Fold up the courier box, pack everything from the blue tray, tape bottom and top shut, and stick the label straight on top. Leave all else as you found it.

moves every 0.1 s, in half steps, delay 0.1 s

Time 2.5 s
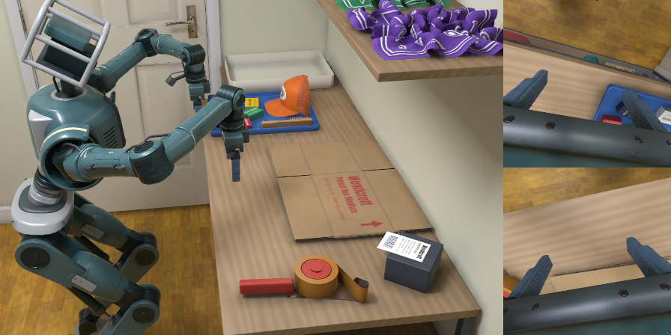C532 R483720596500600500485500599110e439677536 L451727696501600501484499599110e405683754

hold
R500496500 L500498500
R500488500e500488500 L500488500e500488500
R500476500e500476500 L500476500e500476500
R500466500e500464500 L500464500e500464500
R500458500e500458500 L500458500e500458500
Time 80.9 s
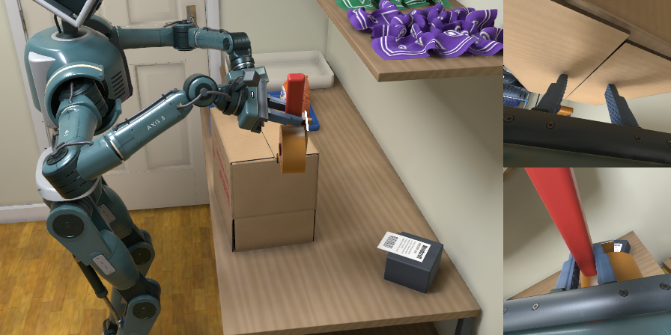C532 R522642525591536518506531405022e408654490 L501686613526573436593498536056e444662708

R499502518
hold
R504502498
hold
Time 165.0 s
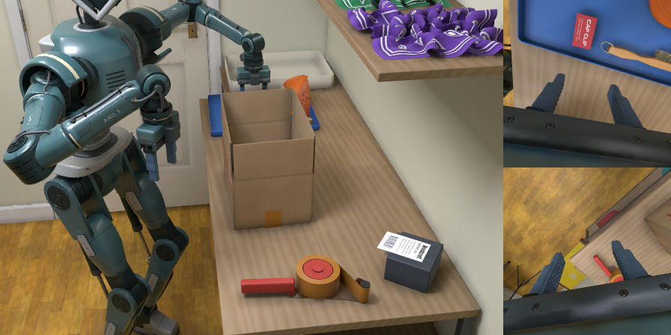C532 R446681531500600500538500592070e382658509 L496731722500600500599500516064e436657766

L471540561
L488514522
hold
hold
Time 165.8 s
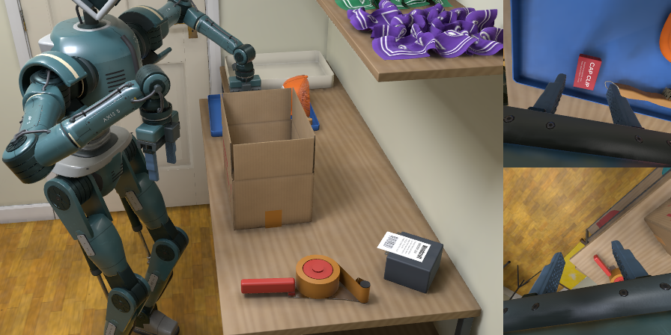C532 R446681531500600500538500592070e381657509 L491745731500600500599500516058e435656766

L500550496500500500497
L500542498
L500526498
L500510500
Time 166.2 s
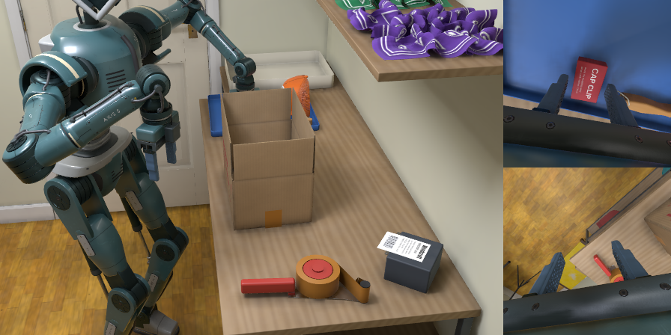C532 R446681531500600500538500592070e381657509 L491755730499600500599501516055e441656764

hold
hold
hold
hold
L500498500500502500497
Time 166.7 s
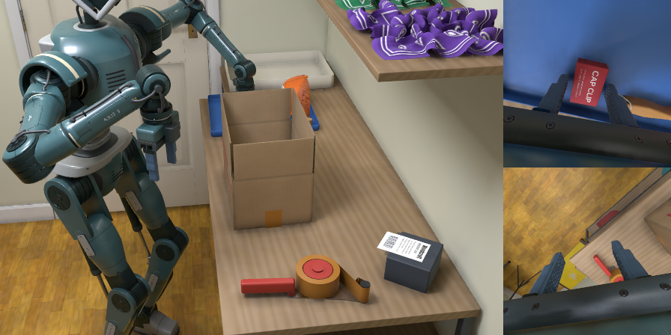C532 R446681531500600500538500592070e381657509 L491756730500600500599500516055e441656764

hold
L500500500500500500497
hold
L500500500500500500497
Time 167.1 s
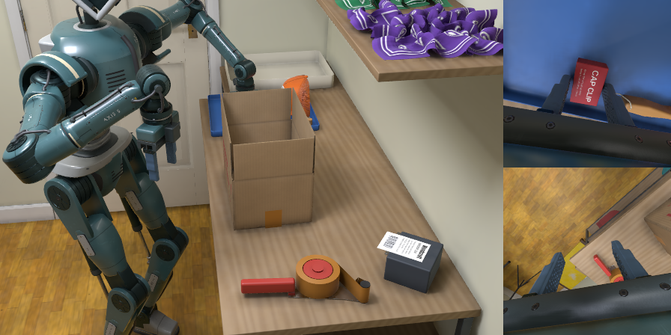C532 R446681531500600500538500592070e381657509 L491755730500600500599500515048e441656764

L500500500
L500500500500500500497
hold
L500500500500500500497
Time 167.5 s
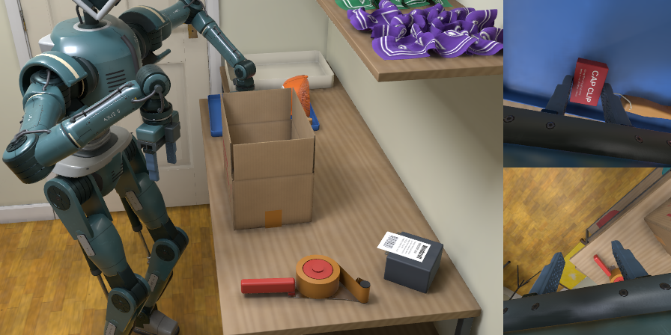C532 R446681531500600500538500592070e381657509 L491755730500600500599500515042e441656764

hold
L500500500500500500497
hold
L500500500500500500497
L500500500500500500497
hold
L500500500500500500497
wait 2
L504448496
L508400486
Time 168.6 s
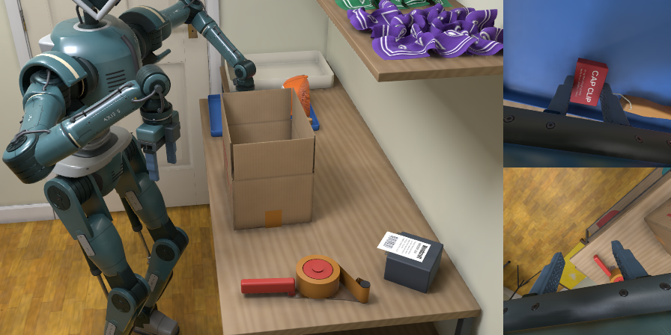C532 R446681531500600500538500592070e381657509 L491755730499600500599501515039e439656765

L521386460
L533400435
L545406419
L544408415
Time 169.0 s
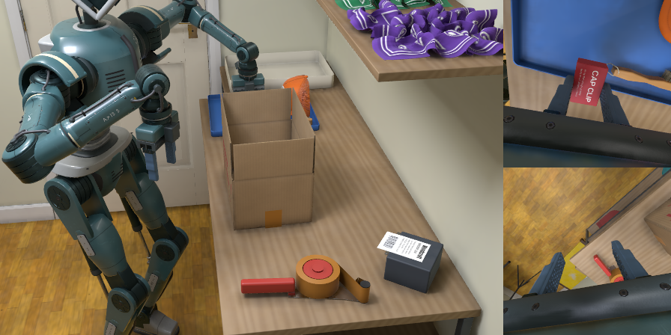C532 R446681531500600500538500592070e381657509 L495735723500600500599500515039e438655765

L541406419504500500500
L537400425508500500500
L533394433508500502500
L529390437510500502500
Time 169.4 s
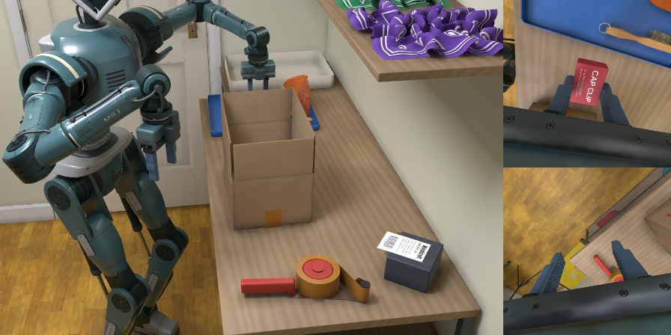C532 R446681531500600500538500592070e381657509 L504715706500600503599500515039e453654759

L527390437510502502500e571464447
L525392436510502502500e569456441
L523404430510500502500e567448431
L519420422512500502500e565452423
